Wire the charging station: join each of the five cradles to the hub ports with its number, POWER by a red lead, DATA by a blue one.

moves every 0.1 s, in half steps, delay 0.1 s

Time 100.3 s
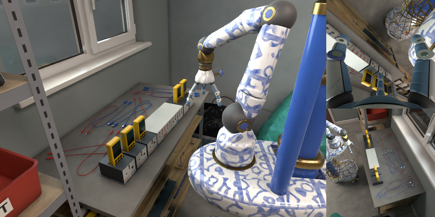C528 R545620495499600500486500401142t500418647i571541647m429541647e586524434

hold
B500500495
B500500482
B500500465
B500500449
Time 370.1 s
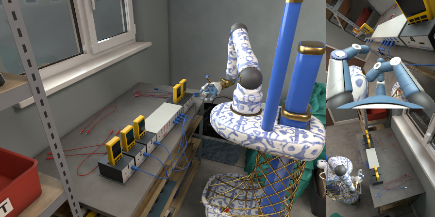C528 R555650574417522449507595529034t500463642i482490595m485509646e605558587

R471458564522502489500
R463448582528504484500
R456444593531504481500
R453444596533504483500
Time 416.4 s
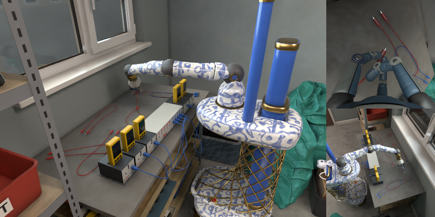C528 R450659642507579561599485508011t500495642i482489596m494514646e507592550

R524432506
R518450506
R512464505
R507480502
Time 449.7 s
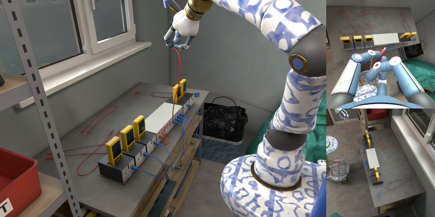C528 R511543455460574554586509551011t500493643i482489596m495512646e577532357

R502482380498486501500e511544433
R492502375498488501500e508550430
R491514376497490500500e503558429
R488526379496492498500e493566430
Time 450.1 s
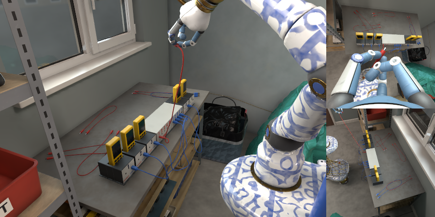C528 R510540430453573550580511559011t500493643i482489596m495512646e578543342

R484534380496492498500e485574434
R483542382497490500500e485582439
R481554389497490500500e487586445
R478570400494490500500e484590451
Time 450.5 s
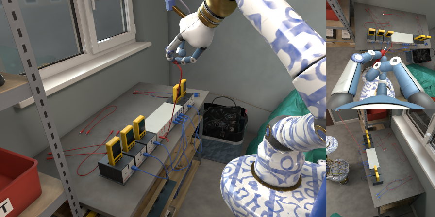C528 R507548404450573546576511564011t500493643i482489596m495512646e576561328

R474586417493490498500e483592456
R472602443494488500500e487592464
R471612469494488500500e491588471
R472618492494488500500e487584479
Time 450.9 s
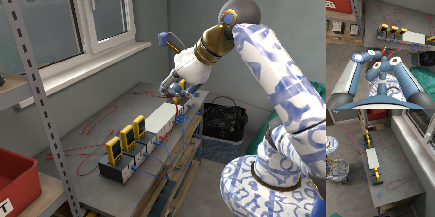C528 R501567388446574540570514570011t500493643i482489596m495512646e573582319

R471620506494488500500e490576485
R470618518494490500500e494564490
R471616528496490501500e493552495
R468616536494488502500e489538499
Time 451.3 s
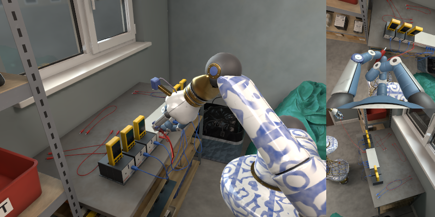C528 R494594389443575533564516575011t500493643i482489596m495512646e571597317

R464612538494488502500e478530505
R461610544493488504500e464526510
R458608546491488505500e449524517
R456604553488486508500
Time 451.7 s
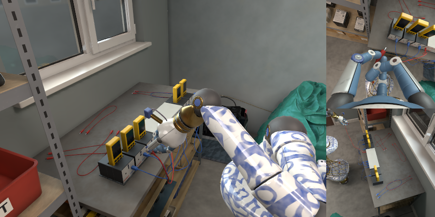C528 R485618397438575524557521579011t500493643i482489596m495512646e563604319

R455602555487484509500
R457600558484484512500
R464604563479484515500
R469606566476482518500
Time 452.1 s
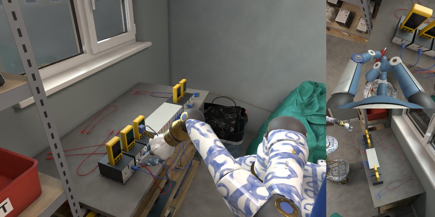C528 R476641409431572509546533582011t500493643i482489596m495512646e544605329

R478604566473480518500e384552605
R487598564472480516500e389530619
R491590557472482516500e399492631
R494568545476486515500e423478619
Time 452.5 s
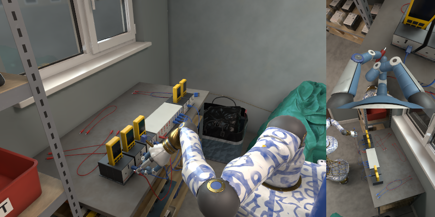C528 R471663423423562487530553579011t500493643i482489596m495512646e521610354

R493546532484490509500e450484593
R486526520e473478560
R478512514497498500500e483470538
R479504510e491476523
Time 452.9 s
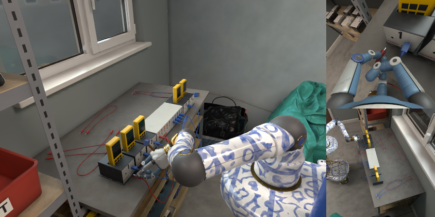C528 R469672429420556476521562575011t500493643i482489596m495512646e513605369

R485500507e495480515
Re498490504
hold
hold
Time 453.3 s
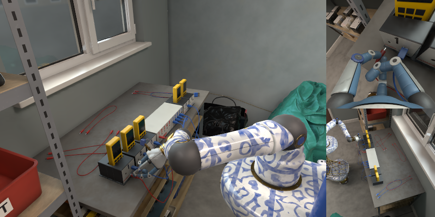C528 R466672430421556476522563575011t500493643i482489596m495512646e512603371

hold
hold
hold
hold
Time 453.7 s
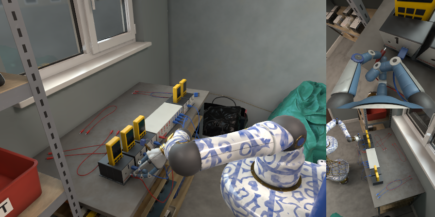C528 R466672430421556476522562575011t500493643i482489596m495512646e512603371

R494500502497498497500e496490511
R488502505496496495500e494486521
R487502506497496497500e494484524
R490500506e496484520
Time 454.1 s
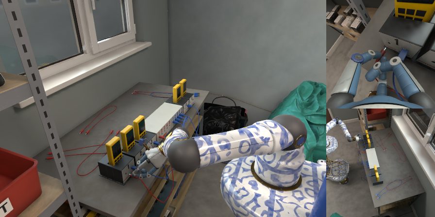C528 R465673431422557474522563574011t500493643i482489596m495512646e511601374

R493496504e497478515
R495500504e498482513
hold
hold
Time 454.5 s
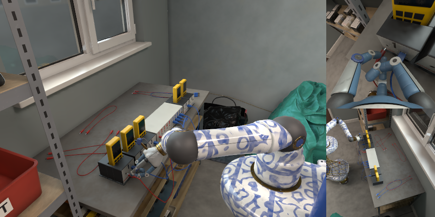C528 R463672431422557473521563574011t500493643i482489596m495512646e511597377

R500500500
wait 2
R498500501
R497500503500502503500
R495500504
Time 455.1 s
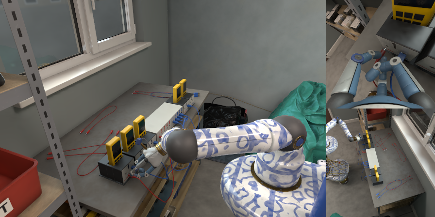C528 R463672432422557474521563574011t500493643i482489596m495512646e511597377

R494500502
R494500502501500502500
R497500503
R498500501
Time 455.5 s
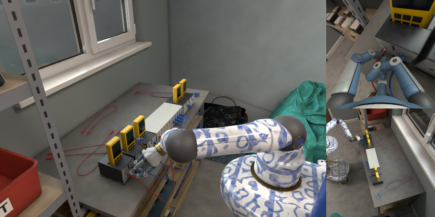C528 R462672432421556474521563575011t500493643i482489596m495512646e511597377

hold
hold
hold
hold
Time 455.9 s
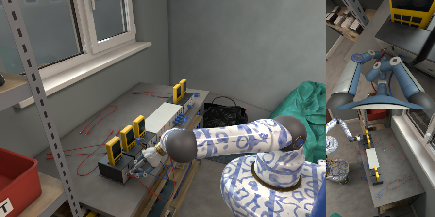C528 R461672432421556474521563575011t500493643i482489596m495512646e511597377

hold
R497500503
R495500504
R495500504
R494502505
R494502505
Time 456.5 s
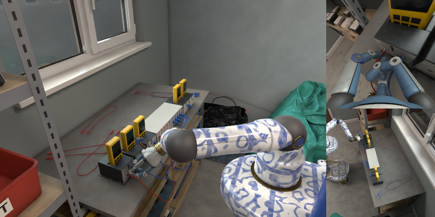C528 R461672433421556474521563575011t500493643i482489596m495512646e511598378

R494502505
hold
R493502504
hold
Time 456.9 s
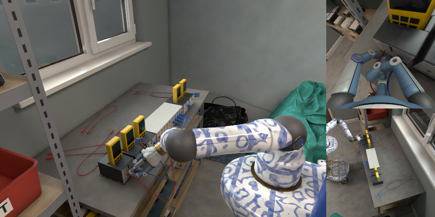C528 R461673433421556474521563575011t500493643i482489596m495512646e511598379

hold
hold
R491500502
R491498502
R490498503
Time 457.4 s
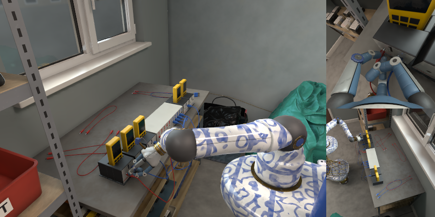C528 R461673433421556474521563575011t500493643i482489596m495512646e511598379

hold
hold
R491500502
hold
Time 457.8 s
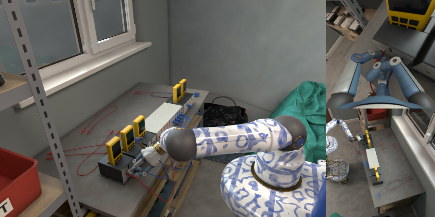C528 R460672433421556474521563575011t500493643i482489596m494511646e511597379

hold
R491500502503496503500
R491500502504492507500e496498517
R490500503504494507500e497492518
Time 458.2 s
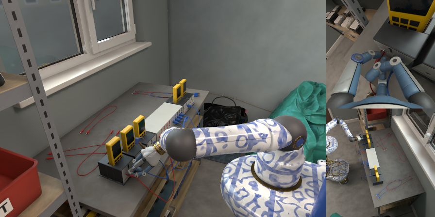C528 R460672433421555472517563576011t500493643i482489596m494511647e510597380

R489498502e499488514
Re499490508
hold
hold
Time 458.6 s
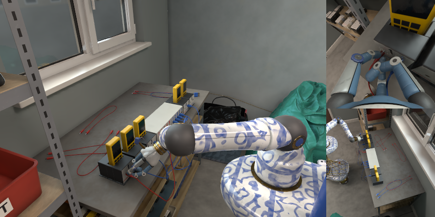C528 R460672433421554472516562577012t500492644i482489596m492510647e510595382

hold
R491500502
R491500502500500503500
R493500504502496506500
R491502505504494507500
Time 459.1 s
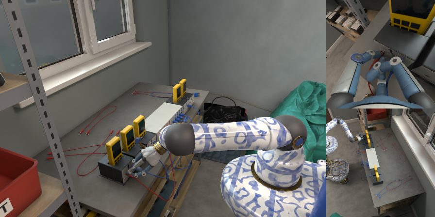C528 R460672433420553471514562577012t500492644i482489596m492510647e510596382

R491502505502494506500
Re499492517
R490500503
hold
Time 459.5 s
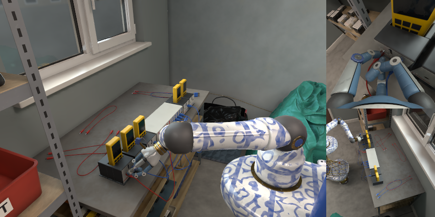C528 R460672434420552469510562578012t500492644i482489596m492509647e510595385

hold
R490498506
R489498509501502502500
hold
R491500505501500502500
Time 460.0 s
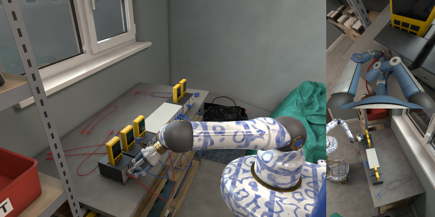C528 R460672434420552470511562578012t500491645i482489596m490508647e510595385

hold
hold
R490500503
hold
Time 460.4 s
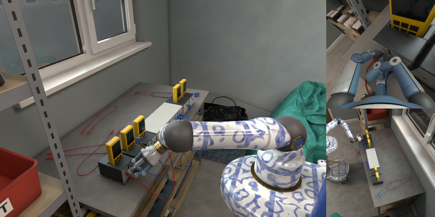C528 R460672434420552470510561578013t500491645i482489596m490507647e509595385

hold
hold
hold
hold
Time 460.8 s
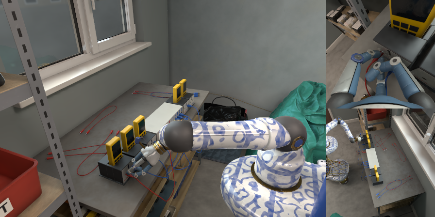C528 R459672434420552470511561578013t500491645i482489596m489507647e510595385

hold
hold
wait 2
R500500500499504498500
R505500496496508495500
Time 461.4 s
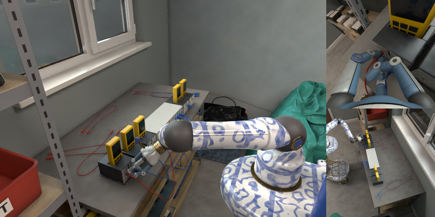C528 R459672435420552470511562578013t500491645i482489596m490507647e510595385

R505500496498506494500
R503500497
hold
hold
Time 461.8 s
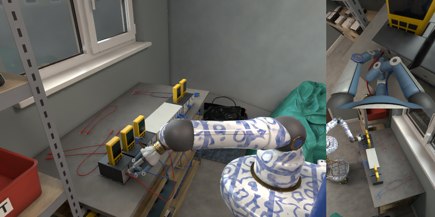C528 R459672434420554472516562577012t500491645i482489596m491508647e510593384

R502500499
R500500500
R498500501
R496500501
R494500502
hold
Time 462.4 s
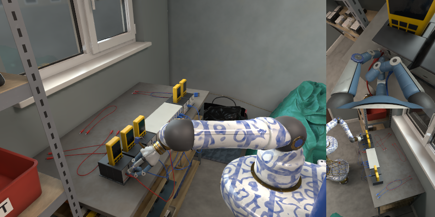C528 R459672434421554472516562577012t500491645i482489596m491508647e510593384

hold
R494500502
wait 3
R494500505
hold
R492502507
hold
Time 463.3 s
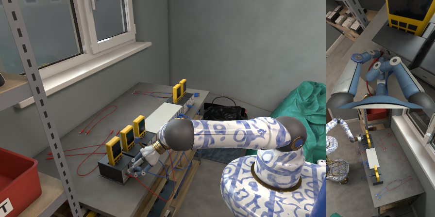C528 R459672434421554472515562577012t500491645i482489596m491508647e510593385

R493500504
hold
hold
hold
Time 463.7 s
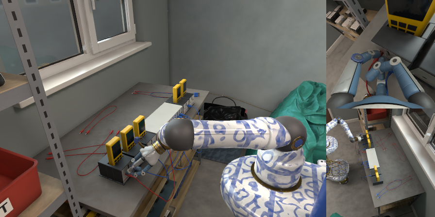C528 R459672435421554472516562577012t500491645i482489596m491508647e510593385

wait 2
R497500503
R500500500
hold
R500500500
hold
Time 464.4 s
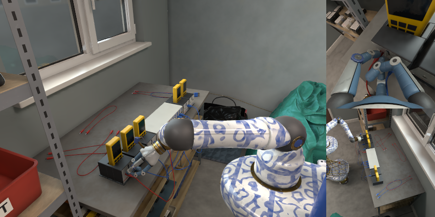C528 R459672435421554472516562577012t500491645i482489596m491508647e510593384

hold
Rt500488499m495503500
Rt500487500m491504500
Rt500486500m491503499
Rt500487500m490502499
Rt500487499m498500500
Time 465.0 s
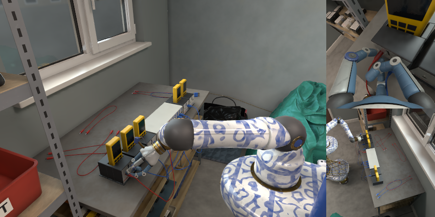C528 R459672435421554472516562577026t500478644i482489596m484511646e510593384

Rt500487499m502499501
Rt500489499m504498501
Rt500494498
hold
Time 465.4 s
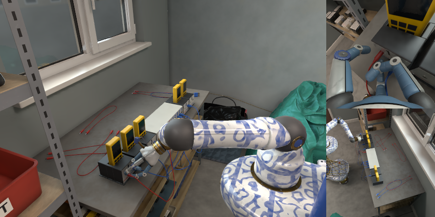C528 R459672435421554472516562577035t500463643i482489596m484510647e510593384

Rt500500499
hold
hold
R513492502e500500497
R525484505e500496497
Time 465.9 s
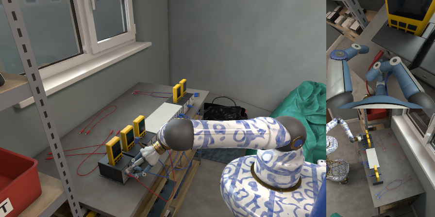C528 R460672435421554472516562577035t500462642i482489596m485509647e510593384

R538474507e501488502
R548466509e504462517
R560456514e506448529
R569448519e510438536
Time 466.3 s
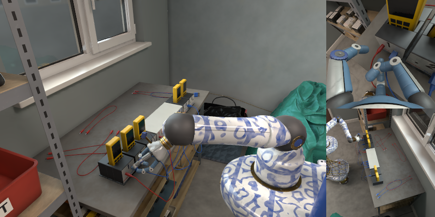C528 R470665437420554473516562577035t500462642i482489596m485509647e511586387

R574446521e514432544
R571446521e522422553
R558454519e526430554
R544466515e524444543
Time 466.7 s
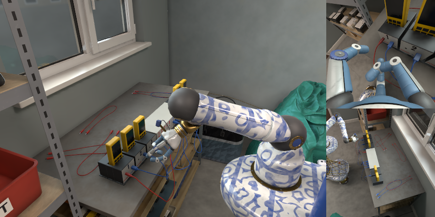C528 R485654441420554473516562577035t500462642i482489596m485509647e515571397

R523482509e515470527
hold
hold
hold
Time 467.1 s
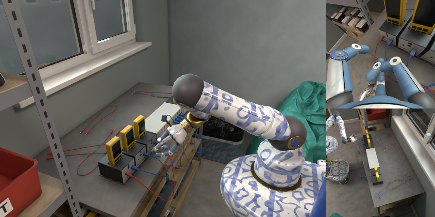C528 R488652442420554472516562577035t500462642i482489596m485509647e517567400

R495490512505510496500
R487480527512524492500
R480470541518536484500
R473462552521546479500e535460406
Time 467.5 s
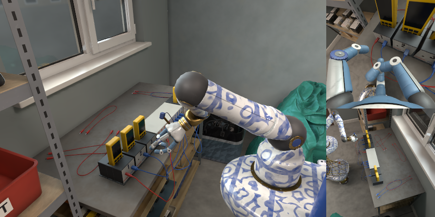C528 R486648448421561489531555577035t500462642i482489596m485509647e520561392

R471456559523552478500e539470398
R470454560523556475500e540480402
R470452560521558472500e535490418
R469452556518556472500e524498439
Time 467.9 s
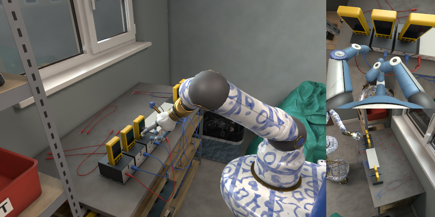C528 R480639462438574526568535564035t500462642i482489596m485509647e528556373

R472460550516548476500e510508462
R477468541513538481500e495522478
R484476530508528485500
R490482522506520489500
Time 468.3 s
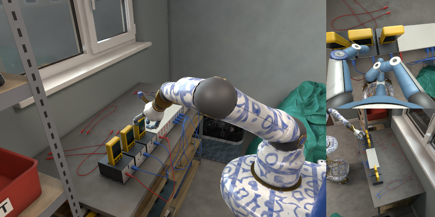C528 R476632471460579547588518544035t500462642i482489596m485509647e527560368

R495490512505512493500
hold
hold
hold
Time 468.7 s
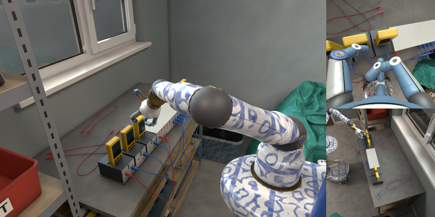C528 R476631473465579551591515539035t500462642i482489596m485509647e526563367

hold
B504500500
B511500500
B519500500
B526500500
